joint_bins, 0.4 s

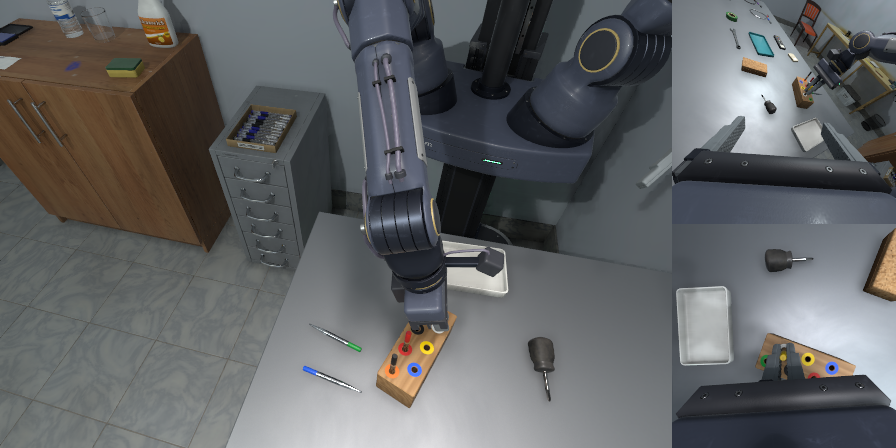R joints -20 69 -1 58 3 58 92, 572 72 81, -10 33 -94, 96 30 1, 7. L joints 45 2 -11 134 68 55 59, 352 321 220, 73 -45 -51, -30 -88 36, 110. Torso joints 519. Camera 888 74 632, -57 -32 -75, -45 89 -3

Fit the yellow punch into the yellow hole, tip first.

127 124 128 128 128 131 129 0 128 128 128 128 128 128 128 255 128
